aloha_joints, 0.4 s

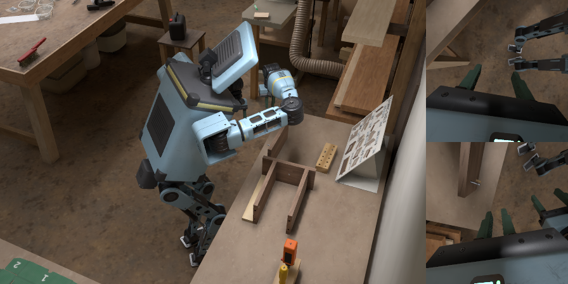R joints 125 8 -90 93 98 -90 12, 454 35 975, 0 0 -100, -95 30 0, 20. L joints 58 37 -44 139 69 -102 154, 308 110 858, -8 -36 -93, -97 24 -1, 66. Torso joints 400. Base. Camera -384 -1472 2312, 24 70 -68, 93 -37 -5
[1.012, 0.652, -0.766, 2.430, 1.213, -1.783, 2.685, 0.60, 2.186, 0.140, -1.579, 1.618, 1.706, -1.572, 0.215, 0.18, 0.400, 0.000, 0.000, 0.000]

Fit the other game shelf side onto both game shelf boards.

[1.012, 0.652, -0.766, 2.430, 1.212, -1.782, 2.685, 0.60, 2.186, 0.141, -1.579, 1.618, 1.707, -1.572, 0.214, 0.18, 0.400, 0.009, 0.047, -0.236]
